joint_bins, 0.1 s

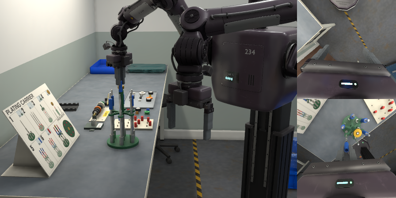R joints 136 -6 95 123 62 37 51, 260 -502 305, 0 0 -100, -100 -8 0, 15. L joints 129 17 -118 90 -75 37 158, 506 77 315, 0 0 -100, 0 100 0, 110. Torso joints 733. Base. Camera 1198 642 659, -67 -69 -28, -72 70 -1

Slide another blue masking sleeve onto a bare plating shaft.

126 131 130 127 127 124 127 0 128 128 128 128 128 128 128 255 128 128 128 128
